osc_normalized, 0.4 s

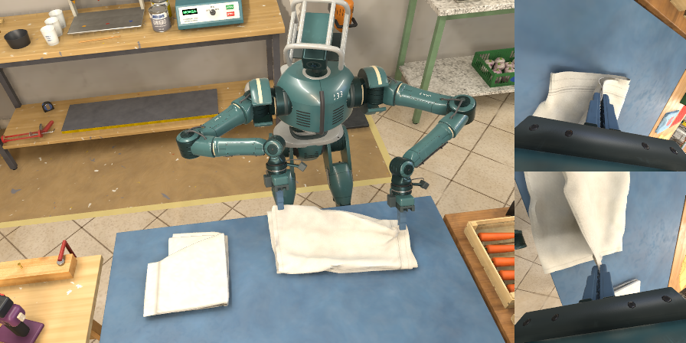R 438 -195 161, 44 0 -90, 89 11 44, 2. L 517 209 75, 48 0 -88, 88 -3 48, 3. Base. Camera 1367 -295 1289, -70 2 -72, 10 99 -6

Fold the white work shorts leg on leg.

[-0.177, -0.013, -0.231, 0.000, -0.089, 0.001, 0.99, -0.127, 0.005, -0.053, -0.001, -0.113, -0.001, 0.92, 0.000, 0.000, 0.000]
